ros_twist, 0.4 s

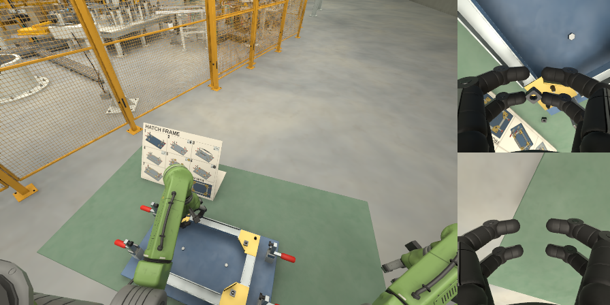R 294 -514 990, 0 0 -100, -26 97 0, 29, tips 18 -23 131, 18 22 130, -18 23 130, -18 -22 130. L 441 172 978, 1 -1 -100, -61 79 -1, 12, tips 18 16 129, 18 -13 130, -18 -17 131, -18 17 131. Base. Camera 113 4 1669, 71 5 -70, 6 -100 0

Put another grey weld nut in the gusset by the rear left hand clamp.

right_twist: {linear: {x: 0.000, y: 0.000, z: 0.000}, angular: {x: 0.00, y: 0.00, z: 0.00}}
right_gripper: {position: 0.029}
right_thumb: {thumb_x: 0.000, thumb_y: 0.000, thumb_z: 0.000}
right_index: {index_x: 0.000, index_y: 0.000, index_z: 0.000}
right_middle: {middle_x: 0.000, middle_y: 0.000, middle_z: 0.000}
right_ring: {ring_x: 0.000, ring_y: 0.000, ring_z: 0.000}
left_twist: {linear: {x: -0.007, y: 0.092, z: -0.059}, angular: {x: -0.01, y: 0.01, z: -0.25}}
left_gripper: {position: 0.012}
left_thumb: {thumb_x: 0.000, thumb_y: 0.000, thumb_z: 0.000}
left_index: {index_x: 0.000, index_y: 0.000, index_z: 0.000}
left_middle: {middle_x: 0.000, middle_y: 0.000, middle_z: 0.000}
left_ring: {ring_x: 0.000, ring_y: 0.000, ring_z: 0.000}
cmd_vel: {linear: {x: 0.000, y: 0.000}, angular: {z: 0.000}}
